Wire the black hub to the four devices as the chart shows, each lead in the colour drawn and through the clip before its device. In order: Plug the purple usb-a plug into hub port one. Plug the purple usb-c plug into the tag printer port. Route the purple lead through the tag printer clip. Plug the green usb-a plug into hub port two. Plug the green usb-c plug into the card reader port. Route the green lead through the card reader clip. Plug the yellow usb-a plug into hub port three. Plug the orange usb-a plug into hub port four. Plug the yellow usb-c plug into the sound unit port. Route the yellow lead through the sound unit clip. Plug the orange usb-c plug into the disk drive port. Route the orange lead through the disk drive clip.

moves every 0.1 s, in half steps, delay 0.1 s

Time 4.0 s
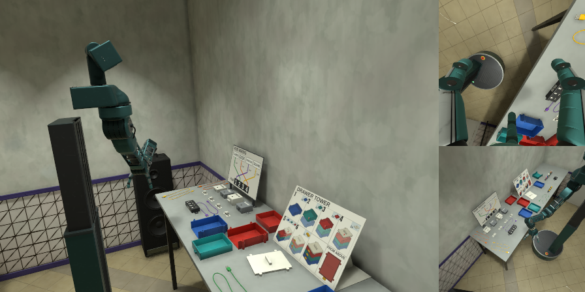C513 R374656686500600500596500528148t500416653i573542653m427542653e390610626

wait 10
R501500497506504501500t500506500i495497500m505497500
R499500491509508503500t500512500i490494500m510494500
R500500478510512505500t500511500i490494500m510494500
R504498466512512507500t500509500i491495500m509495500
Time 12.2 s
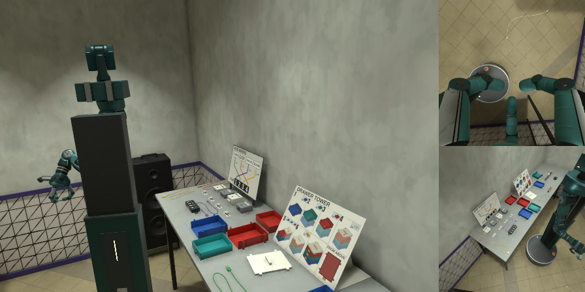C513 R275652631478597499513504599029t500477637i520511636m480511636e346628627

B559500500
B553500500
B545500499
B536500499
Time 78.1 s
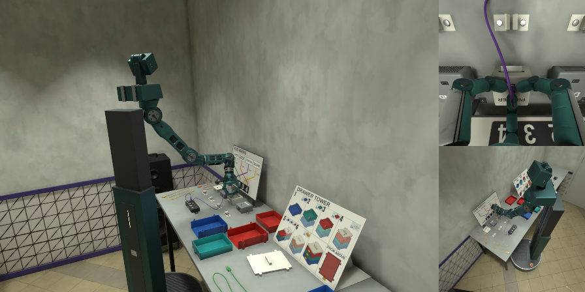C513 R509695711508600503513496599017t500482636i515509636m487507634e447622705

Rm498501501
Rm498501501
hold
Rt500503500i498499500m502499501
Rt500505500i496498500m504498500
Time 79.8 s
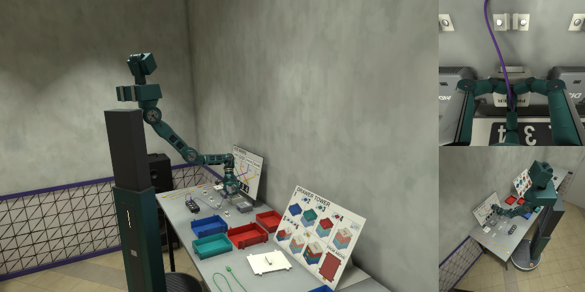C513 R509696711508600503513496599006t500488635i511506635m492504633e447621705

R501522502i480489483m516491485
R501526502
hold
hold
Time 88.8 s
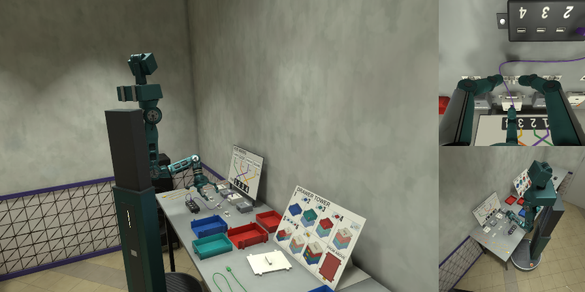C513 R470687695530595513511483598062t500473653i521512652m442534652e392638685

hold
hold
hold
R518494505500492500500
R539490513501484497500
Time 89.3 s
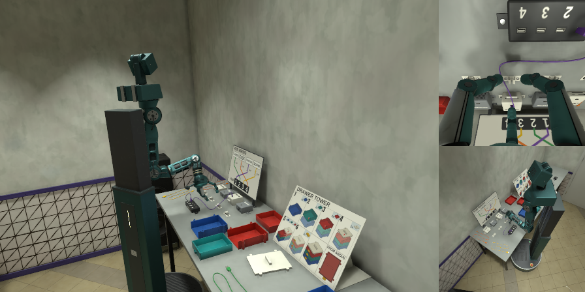C513 R470687695530595513511483598065t500473653i523514653m442534652e392638685

R562492522503478493500
R576498529503472493500
R585504531503468493500
R580512527505470492500
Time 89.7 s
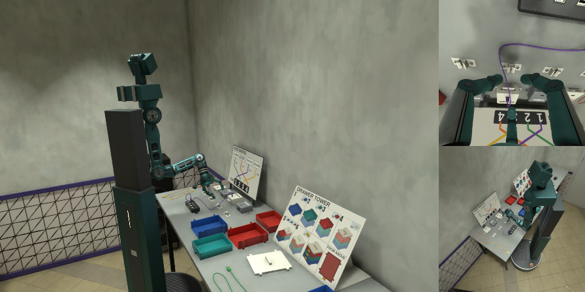C513 R482686700530593519495482598065t500473653i523514653m442534652e401638688

R555526519506476494500
R529538512502484496500
R515542509501492497500
R512538511
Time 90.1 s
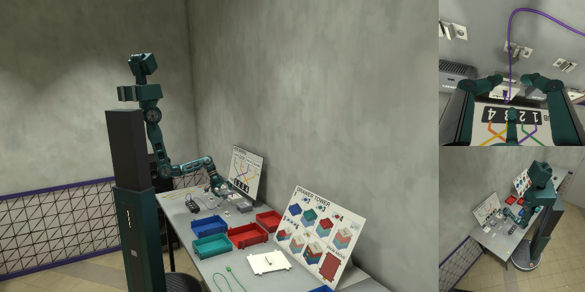C513 R495691704529592527477480595065t500473653i523514653m442534652e409637690

R509532511
R507526507
R504514502
hold
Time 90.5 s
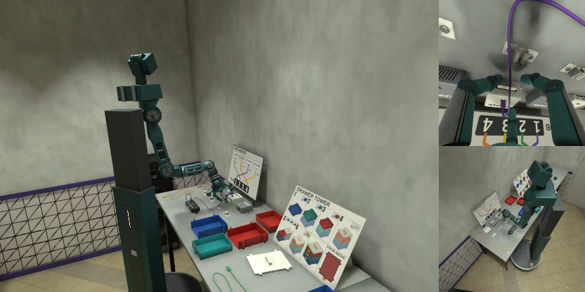C513 R497698706530592527475480595065t500473653i523514653m442534652e412637690

R500500500
hold
hold
Rt500510500i491495500
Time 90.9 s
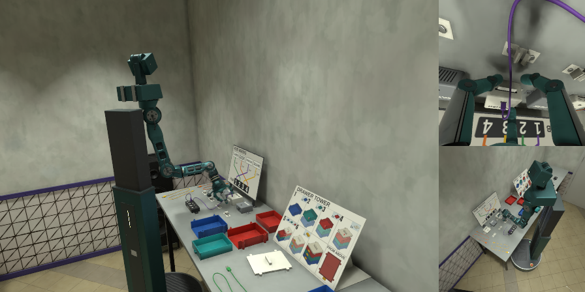C513 R497699706530591527476480595065t500473653i523514653m442534652e412637690

Rt500517500i489494501
Ri489494501
Ri491495499
hold
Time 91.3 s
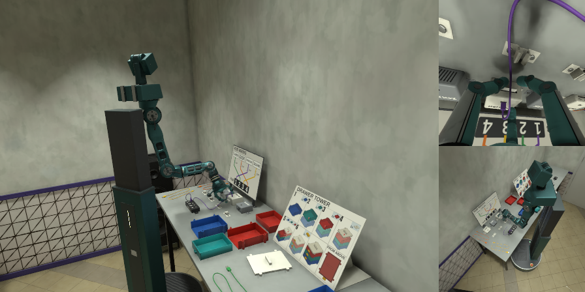C513 R497699706530591527476480595049t500487653i515509654m442534652e412637690

hold
hold
hold
hold
R492486495502506499500
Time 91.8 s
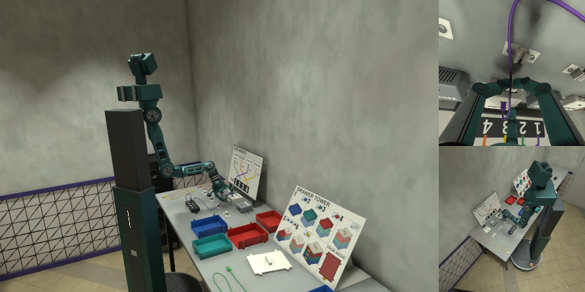C513 R497699706530591527476480595043t500490653i509505652m442534652e412637690

R486474493502512496500
R483470492502514496500
R480472491502516496500
R468468487504524495500
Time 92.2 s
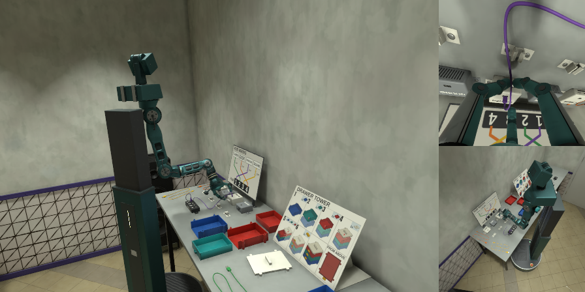C513 R494694705534590526483479596043t500490653i509505652m442534652e408638690

R454468485503530498500
R447478482502532499500
R447492482500528500500
R449498481498516504500
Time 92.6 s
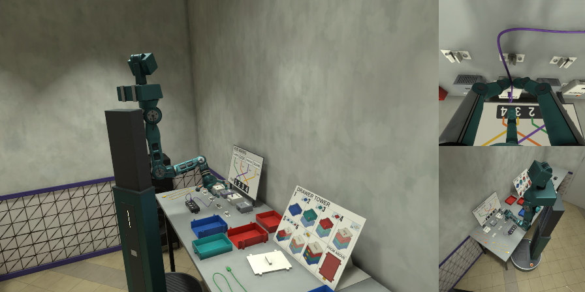C513 R485688701541589519504477597043t500489653i509505652m442534652e400638687

R451496480497506507500
R451496480497500509500
R455498482497500509500
R467496486496500512500
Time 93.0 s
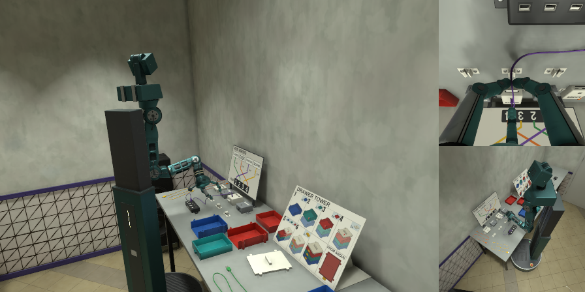C513 R474688697538591515510480597043t500489653i509505652m442534652e392638685

R480496491494500516500
R491496497
hold
hold
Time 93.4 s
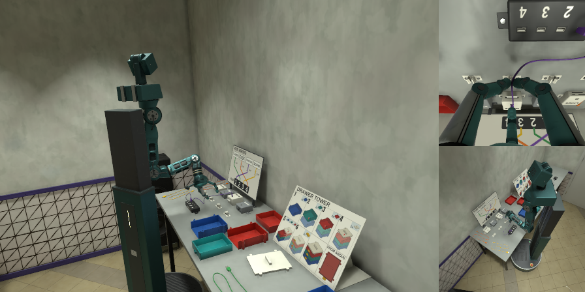C513 R470687695531594512511484598043t500489653i509505652m442534652e392638685

hold
R497506499496498512500
R497514499491498523500
R502516499491500523500
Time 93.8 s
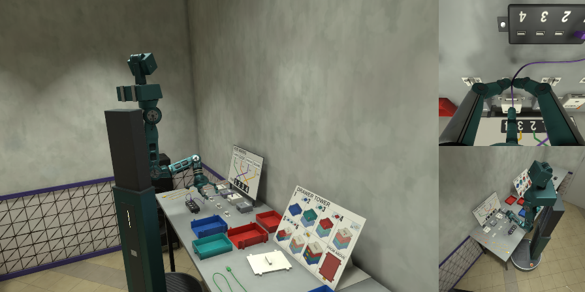C513 R469688695525596510511486598043t500489653i509505652m442534652e393638685

R504518502494500516500
R507526503497500509500
R508534505497500507500
R512538504498500504500
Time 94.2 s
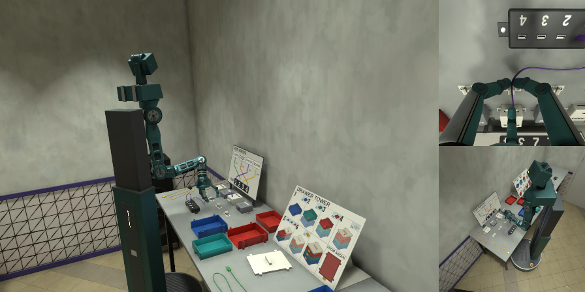C513 R470693695514599506513492599043t500489653i509505652m442534652e401638688

R519540507497500507500
R523538509497500507500
R524532511499500506500
R521522510499500506500
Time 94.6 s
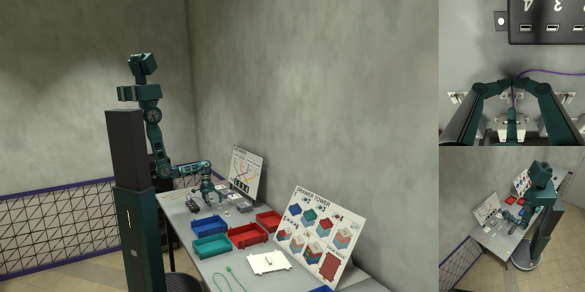C513 R474702697510599504513495599043t500489653i509505652m442534652e407638690

R516514506497500507500
R513510506497500507500
R513510506496500505500
R510506505498500504500
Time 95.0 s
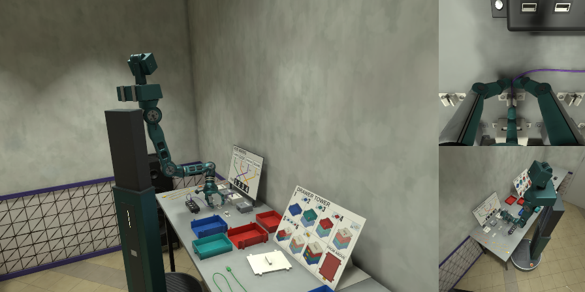C513 R477705698505600503513497599043t500489653i509505652m442534652e414637692

R508504502498498504500
R511504495499492503500
R514504489501486502500
R516504480500480500500t500498500i499499500
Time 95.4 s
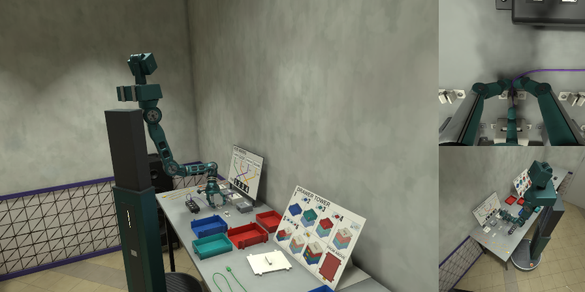C513 R480705698503600501509498600042t500491652i509505652m442534652e418636694

R516504477500474500500t500497501i499499501
R513504480500474500500
R508504483499478498500t500497502
R506504484499482498500
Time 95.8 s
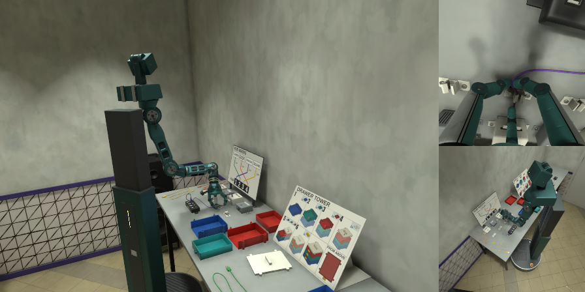C513 R483705694502600502492498600041t500489653i509505653m444532652e418636693

R507504486500484500500
R505506490500488500500t500501499i501500499
Rt500502499
Rt500502499i501501498
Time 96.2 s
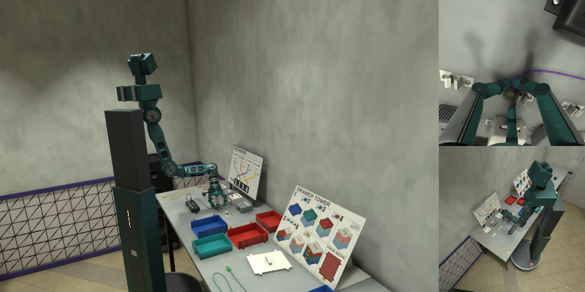C513 R483705693502600503482498598040t500490652i509505652m444532652e416636692

hold
Rt500490500i510506499
Rt500487497i510506499
Rt500487496i512507499
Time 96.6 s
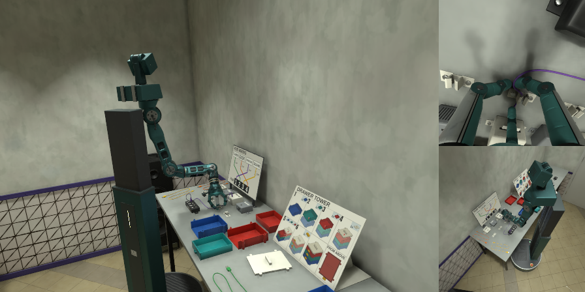C513 R484705692502600503481498598046t500488651i514508651m443533652e416636692

Rt500488495i514508501
Rt500480501i513508502
Rt500485504
Rt500491505i514508502
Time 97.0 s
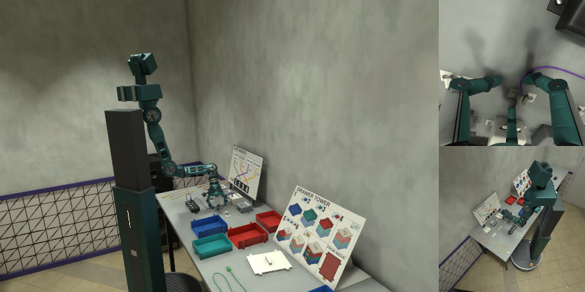C513 R484705692503600503481498598069t500467648i526515651m443533652e416636691

Rt500499503i518510502
Ri520512502
Rt500501502i517510502
Ri510506502
